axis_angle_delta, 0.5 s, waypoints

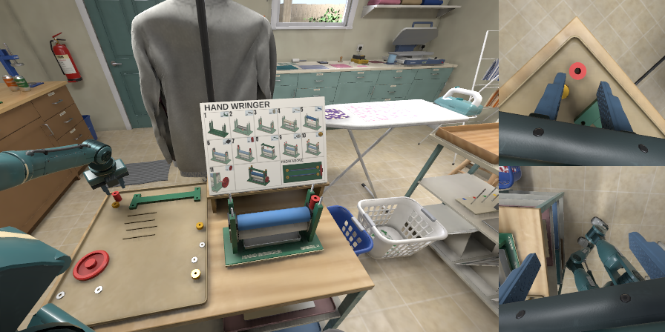R 336 -300 355, 0 0 -100, -69 -72 0, 110. L 435 693 75, 15 33 -93, 91 -41 0, 40. Base. Head 21 36. Camera 110 31 578, 75 29 -59, 36 -93 0

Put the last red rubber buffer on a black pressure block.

right position: 0.0 0.0 0.0
left position: -0.1 1.4 -4.0; rotation: 0.72 0.29 0.63 0.7
base: 0.0 0.0 0.0
